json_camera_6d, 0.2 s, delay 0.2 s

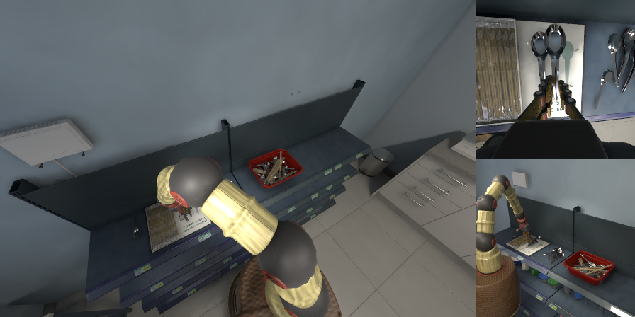R -292 291 919, 3 47 88, 86 -46 22, 13. Base. Camera 956, 0 -66 -75
{"arm": {"position": [-0.292, 0.291, 0.919], "rotation": [-0.511, -0.749, 0.421, 0.859, -0.465, 0.216], "gripper": 0.013}, "base": [0.000, 0.000, 0.000]}

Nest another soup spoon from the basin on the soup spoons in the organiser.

{"arm": {"position": [-0.319, 0.310, 0.923], "rotation": [-0.513, -0.706, 0.487, 0.857, -0.451, 0.249], "gripper": 0.007}, "base": [0.000, 0.000, 0.000]}
